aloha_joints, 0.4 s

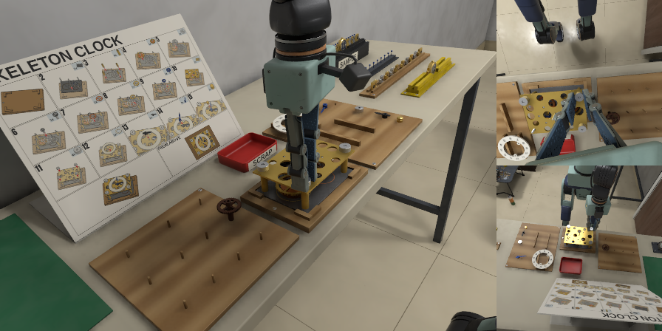R joints -44 26 -40 127 29 36 153, 402 60 74, 0 0 -100, -17 99 0, 19. Torso joints 343. Base. Camera 130 451 396, 60 -60 -53, -75 -65 -11
[-0.762, 0.460, -0.691, 2.213, 0.508, 0.626, 2.676, 0.14, 0.343, 0.000, 0.000, 0.000]

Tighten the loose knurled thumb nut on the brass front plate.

[-0.958, 0.564, -0.933, 2.207, 0.715, 0.712, 2.962, 0.10, 0.343, 0.000, 0.000, 0.000]
